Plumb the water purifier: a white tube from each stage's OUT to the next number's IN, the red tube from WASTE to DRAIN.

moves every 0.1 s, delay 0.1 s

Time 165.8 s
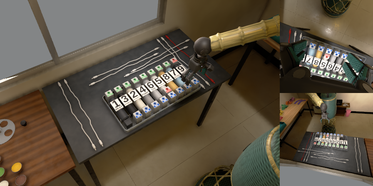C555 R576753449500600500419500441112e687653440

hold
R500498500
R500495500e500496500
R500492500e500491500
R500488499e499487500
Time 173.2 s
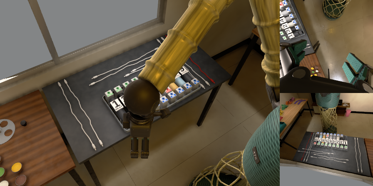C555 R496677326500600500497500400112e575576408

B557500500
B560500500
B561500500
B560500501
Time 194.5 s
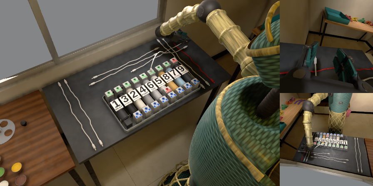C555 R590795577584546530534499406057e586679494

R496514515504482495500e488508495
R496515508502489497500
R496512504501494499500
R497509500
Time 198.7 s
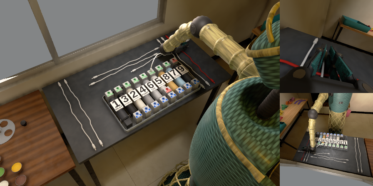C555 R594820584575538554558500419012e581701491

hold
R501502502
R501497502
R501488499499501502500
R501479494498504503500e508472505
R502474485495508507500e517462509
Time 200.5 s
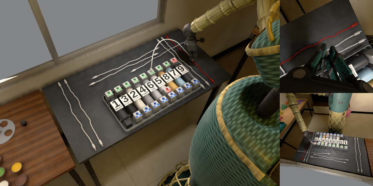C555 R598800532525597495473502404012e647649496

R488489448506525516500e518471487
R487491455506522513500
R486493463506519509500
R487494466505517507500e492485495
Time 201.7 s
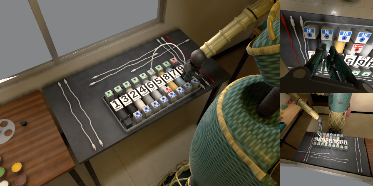C555 R575788479492596526405501469012e665655494

R454489454505529501500
R453490455504529501500
R454492458503528500500e416511500
R457495462502526500500e428514496
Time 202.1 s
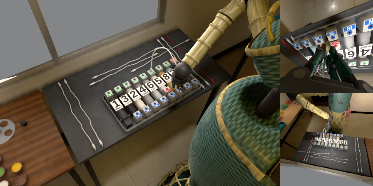C555 R556784459504593535401500512012e628659499

R465503470501521500500e443516494
R475513479500515500500
R486520489500509501500
R494523496500504501500
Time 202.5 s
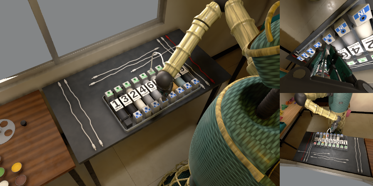C555 R540785446517592534410501543012e602666497

R499519498
R500512500e499510501
R500505500
hold
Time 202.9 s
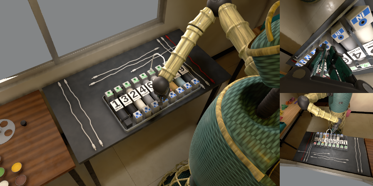C555 R538793445517593534411500546012e597672497

R500500500
hold
hold
hold
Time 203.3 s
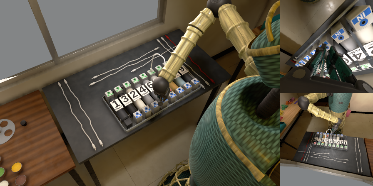C555 R538793445517593534411500546012e597672497

hold
R500501499
R500503499
R500505500
R500506500
R500506500
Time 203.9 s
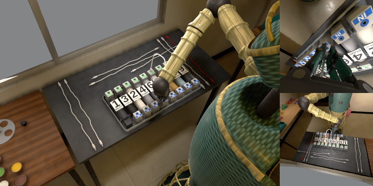C555 R538795445517593534411500546012e597673497

R500506500
R500505499
R500505499
R500505500
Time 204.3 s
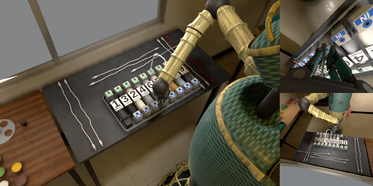C555 R539797445517593534411500546012e596675497

R500506500499500500500
R500507499
R500508499498500500500
R501510499497500501500e508510503
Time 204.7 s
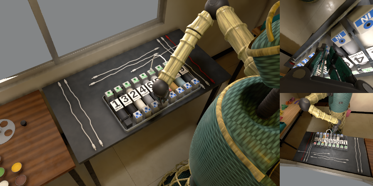C555 R538799445517592534411500546012e595676496

R501509499
R501510499497500501500
R501511499
R501513499
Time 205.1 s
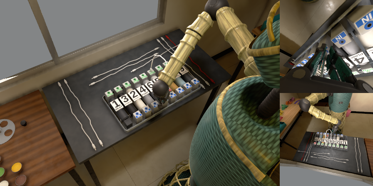C555 R538799445517592534411499545012e595677497

R501514499496500501500
R501515499
R501516499495500502500
R499500501500500500500
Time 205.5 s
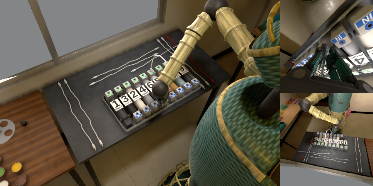C555 R538800445517592535411500545012e594677496

hold
hold
hold
hold
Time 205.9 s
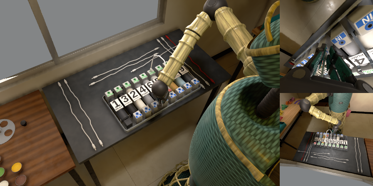C555 R538800445518592534411500545012e594677496

hold
R500498500
R500497500
hold
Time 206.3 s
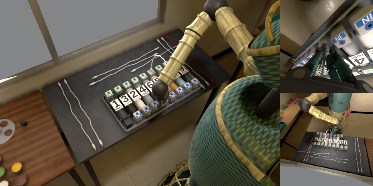C555 R538800445517592534411500545012e594677496

R499496500
hold
hold
R500500500501500500500
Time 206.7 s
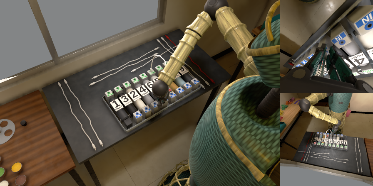C555 R538800445517593534411500545012e595677497

R500503500
R500506499500500500500
R499509499
R500512499498500501500e503511501
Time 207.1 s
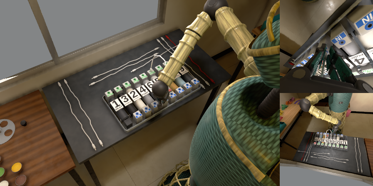C555 R538800445517592535411500546012e594677496

R500514499e507512503
R500515499
hold
hold
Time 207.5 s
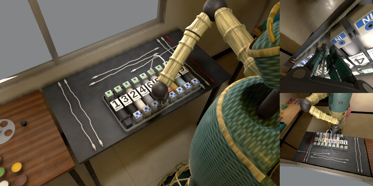C555 R538801445518592536411499546012e593678496

hold
hold
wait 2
R501508499
R501505499497499501500
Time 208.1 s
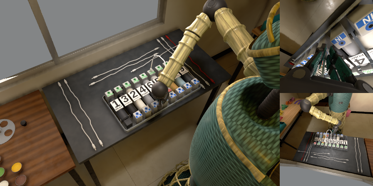C555 R538801445518592536411499546012e593678496

R501502499498499500500
R501499500499500500500
R500498500
hold
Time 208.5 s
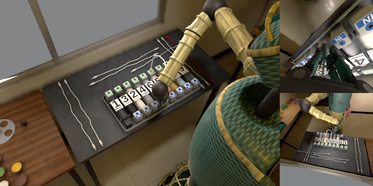C555 R538801445517592535411499545012e594677496

hold
R500500500500500500500
hold
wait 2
R500500499501500500514
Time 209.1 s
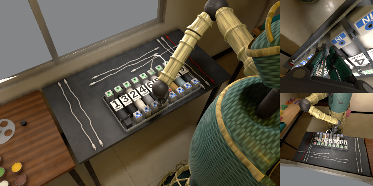C555 R538801445517593534411500545012e595677497

hold
hold
R500500500
R500499500
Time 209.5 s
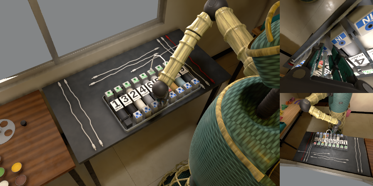C555 R538801445517592534411499545026e595677496

R500495498500500499500
R498490495
R495484490
R494477487500500500503e494487497
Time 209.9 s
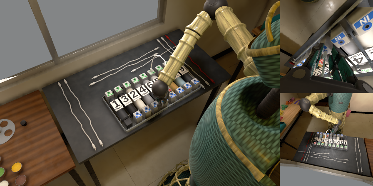C555 R538798444517592534411500545026e594676496

R496469487499498500500e500482498
R500461491498496500500e510474500
R506455499497494501500e528468504
R513454509495491502500e547466506
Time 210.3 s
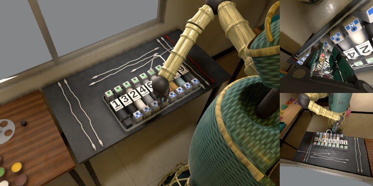C555 R536783439515593533409500541029e594667495

R523459520492487502500e570469508
R530469529491484502500e585478507
R532483533490483502500e590491504
R532493534490483501500e588501500
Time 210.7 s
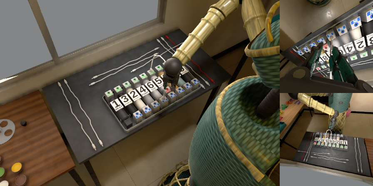C555 R547767449506597524402500522029e623654498

R533500537489481500500e584507494
R535505540488480499500e581512490
R536508542488479499500e573515487
R535509544488478498500e559515486
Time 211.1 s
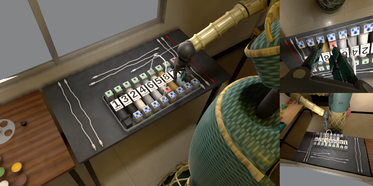C555 R562768465500600507400501493029e660657495

R534511545488478496500e544514488
R532511547488477495500e529512491
R531511550488476494503e514510496
R530512553488475492500e501506501
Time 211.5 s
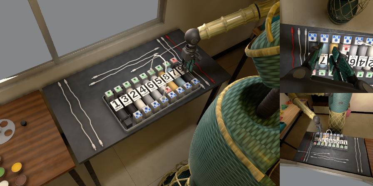C555 R577773485505599488408500460030e681663490

R528513555488474491500e486502506
R525513556489474489500e472502511
R522512557490474488500e463502514
R518513558492473487500e455502515
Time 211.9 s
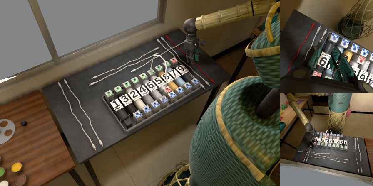C555 R590778509525594475430500429032e678666491

R515513558493473486503e450506515
R512513559494474485500
R509513560495474485500
R506513560497473484500
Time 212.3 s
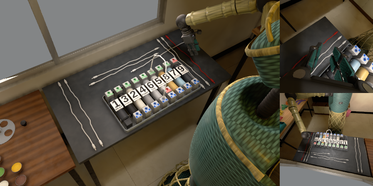C555 R598784535551583478461499408035e658668498

R503513559499473484503e442515507
R501513558500473484500e447519504
R500514558502473484500e450522502
R497514559503474485500
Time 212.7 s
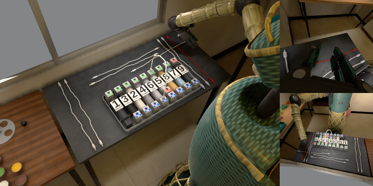C555 R601790561573569498499499400038e634675501

R495514558504474485503
R494513557506473485500
R493514555507474486500e468529494
R493516549506477488500
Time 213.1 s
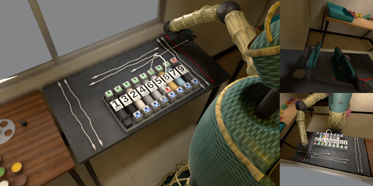C555 R601796587581551530535500406041e614686501

R494520540506480491500
R494521528505485494500
R494518516504490496503
R495514506503494498500
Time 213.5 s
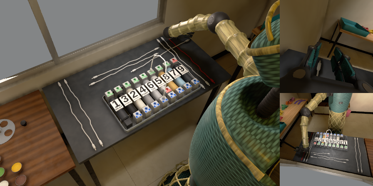C555 R601804603577539551555499417042e605700498

R496510501
R497506499
hold
hold
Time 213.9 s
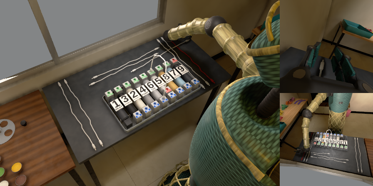C555 R600808604575537554558500419044e603705497

hold
hold
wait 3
R498499499
hold
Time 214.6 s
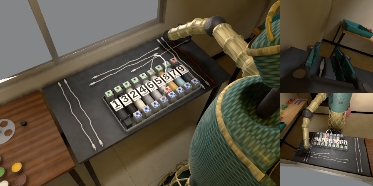C555 R600808604575537554558500419044e602705497

hold
hold
R499507498499501500490
R498515496499501500481e497517497
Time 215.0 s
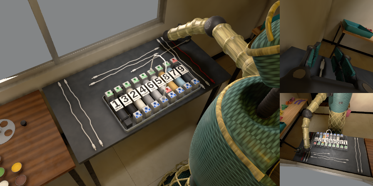C555 R599808604575537554558500419044e602705497

R496522495500501500500e496524494
R497523496500501501500
R498519497
R499513498500500500500
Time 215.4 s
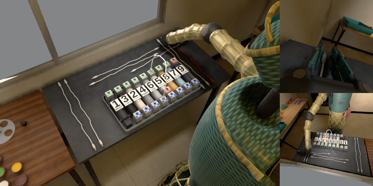C555 R598818602576539552557500418025e600715495

R499507499
R500504500
hold
hold
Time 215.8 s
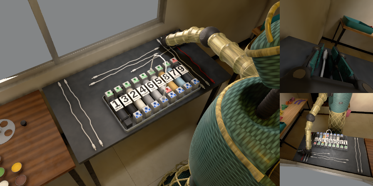C555 R598821602576538552557500418026e598720493

hold
R500502499500500500490
R500502499500500500490
R500502500500500501490
R500502500500500501492
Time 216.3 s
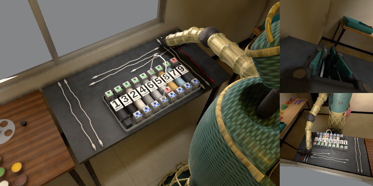C555 R598821602576538552557500418015e598720493

R500502500500500500492
R500502500500500500494
R500502500500500501494
R500501500500500501494
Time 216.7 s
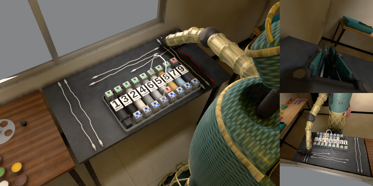C555 R598821602576538552556500417012e598720493

hold
hold
R500498500
R500493500
R499484498499501501500
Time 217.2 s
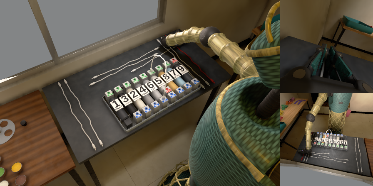C555 R598821602576538552557500418012e598719493

R497477494498502503500
R492472487495506507500e514462511
R488472478493510511500e519460511
R484474469491514516500e524457510
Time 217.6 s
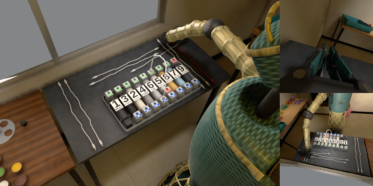C555 R596812599576544548553500416012e602707497

R480476462489516521500e531458510
R477477457489518524500e539462508
R477477455490519525500
R478479454491519526500
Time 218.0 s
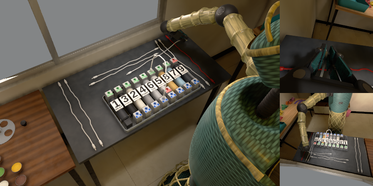C555 R588802584567570525533501406012e616688501

R477479454493519527500e556475501
R477479453495519527500e560482499
R477480453497519527500
R477481452499518527500
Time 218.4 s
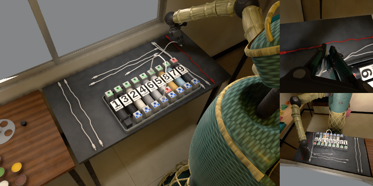C555 R578793564539592504506501400012e638677501

R476481451501518527500e563494490
R475480450503518528500
R476482450504518527500
R476487453505517525500e548504486
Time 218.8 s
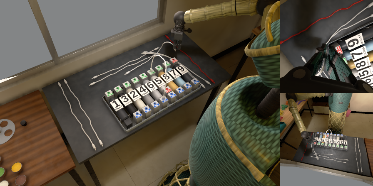C555 R568786543501600501479502402012e663673497

R478494458506515522500
R482504468505511517500
R487513478504508512500
R493521488
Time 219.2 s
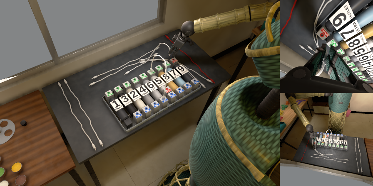C555 R558783526472595513458500409012e678675492

R497522495501501502500
R499516499
R500509499500500501500
hold
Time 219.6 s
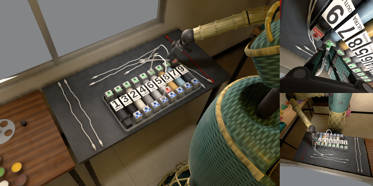C555 R557791523467593517455500411012e677678493

R500500499
hold
hold
hold
